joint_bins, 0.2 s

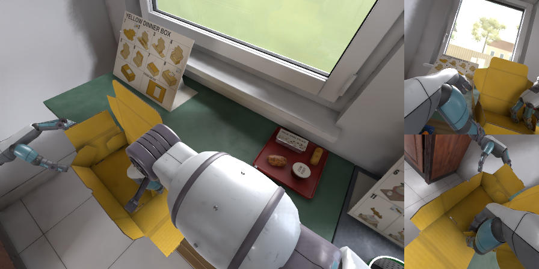R joints 112 4 -93 77 76 -64 -11, 736 243 802, 13 -31 -94, 14 95 -29, 17, tips 26 54 150, 32 74 152, 4 109 152. L joints 32 44 20 85 116 -53 -23, 709 543 850, 40 -79 -47, -88 -17 -45, 101, tips 22 2 153, 30 -119 154, 6 -118 155. Torso joints 370. Base. Camera 551 49 1347, 61 23 -76, 42 -91 6

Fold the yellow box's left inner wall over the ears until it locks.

128 128 128 128 128 128 128 4 128 128 128 128 128 128 128 128 128 127 130 127 131 126 130 135 217 128 128 128 128 128 128 128 128 128 128 128 128 128
